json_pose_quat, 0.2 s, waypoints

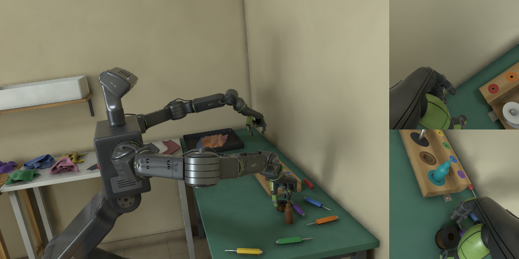R 552 -274 36, 0 -2 -100, 85 53 -1, 56, tips 15 11 125, 24 82 125, 6 82 125, -10 41 66, -21 39 59. L 675 190 148, 3 -4 -100, -99 16 -4, 25, tips 15 -19 124, 15 -75 125, 6 -43 74, -10 -40 66, -21 -39 60. Base. Camera 55 -1254 663, 20 94 -29, 96 -24 -12
{"right": {"position": [0.552, -0.274, 0.036], "rotation": [0.005, 0.485, 0.875, -0.006], "gripper": 0.056, "thumb": [0.015, 0.011, 0.125], "index": [0.024, 0.082, 0.125], "middle": [0.006, 0.082, 0.125], "ring": [-0.010, 0.041, 0.066], "little": [-0.021, 0.039, 0.059]}, "left": {"position": [0.675, 0.190, 0.148], "rotation": [0.000, -0.648, 0.761, -0.026], "gripper": 0.025, "thumb": [0.015, -0.019, 0.124], "index": [0.015, -0.075, 0.125], "middle": [0.006, -0.043, 0.074], "ring": [-0.010, -0.040, 0.066], "little": [-0.021, -0.039, 0.060]}, "base": [0.000, 0.000, 0.000]}

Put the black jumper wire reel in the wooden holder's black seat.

{"right": {"position": [0.552, -0.274, 0.025], "rotation": [0.006, 0.484, 0.875, -0.006]}, "left": {"index": [0.016, -0.075, 0.125]}}
